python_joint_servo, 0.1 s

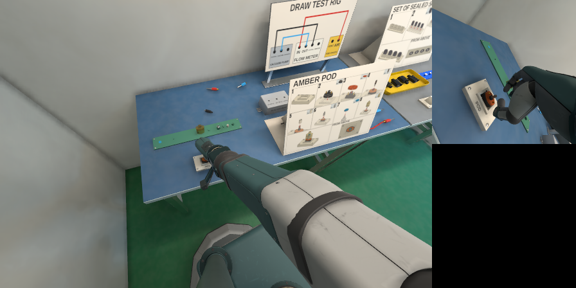R joints -89 13 129 -8 -16, 65 503 49, 17 17 -97, -21 97 14, 10, tips 18 29 106, 18 65 107, 7 44 74. Torso joints 491. Base. Head 64 60. Camera -31 232 625, 22 44 -87, 90 -44 0
arm.servo_j([-1.551, 0.229, 2.254, -0.147, -0.285])
arm.gripper.move(0.010)
arm.move_thumb(0.018, 0.029, 0.106)
arm.move_index(0.018, 0.065, 0.107)
arm.move_middle(0.007, 0.044, 0.074)
torso.move(0.491)
base.move(0.000, 0.000, 0.000)
head.move(1.115, 1.055)

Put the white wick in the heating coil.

arm.servo_j([-1.510, 0.255, 2.197, -0.104, -0.248])
head.move(1.113, 1.054)
